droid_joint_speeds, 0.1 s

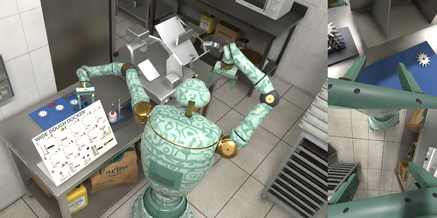R joints 158 23 -92 87 -91 141 -161, 337 -85 459, 0 0 -100, 0 100 0, 110. L joints 114 37 103 78 -114 -104 -34, 124 639 108, -55 -40 -74, -59 81 0, 67. Torso joints 267. Base. Camera -979 -215 1498, 67 22 -71, 40 -91 11

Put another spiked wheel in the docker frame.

[0.00, 0.00, 0.00, 0.00, 0.00, 0.00, 0.00, 0.00, -0.23, 0.12, -0.03, -0.24, -0.13, 0.40, -0.76, 0.39, 0.000, 0.000, 0.000, 0.00]
